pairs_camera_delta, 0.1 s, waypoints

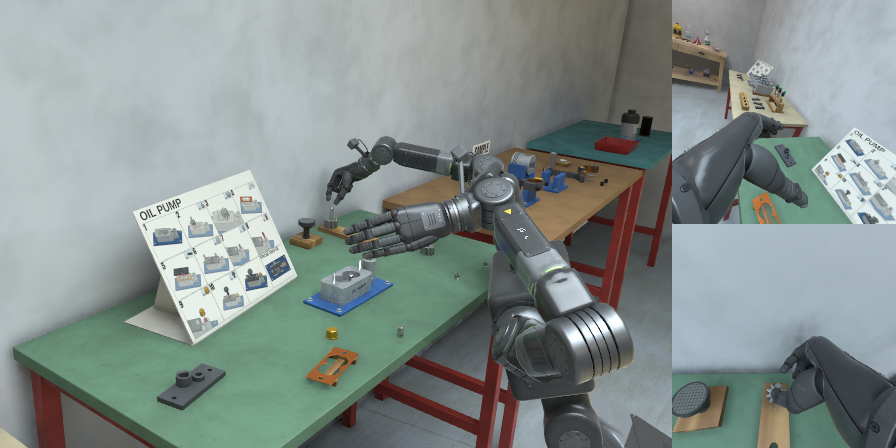R -10 -78 2066, -44 90 4, -54 -30 79, 15, tips 15 25 124, 15 67 125, 6 44 74, -10 40 66, -21 39 59. L 61 13 1201, -75 27 60, 60 -8 79, 96, tips 15 12 123, 21 -106 124, 4 -106 125, -13 -107 122, -28 -104 102. Base. Camera 714, 5 -94 -33

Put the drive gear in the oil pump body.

R: position x=+0 y=+19 z=+6 grip=-1 thumb thumb_x=+0 thumb_y=+0 thumb_z=-1 index index_x=+0 index_y=+1 index_z=+0 middle middle_x=+0 middle_y=+0 middle_z=+0 little little_x=+0 little_y=+0 little_z=+0 | L: position x=+0 y=+0 z=+0 rotation rx=+0.0 ry=+0.0 rz=+0.1 | base forward=+0 left=+0 turn_left=+0.0
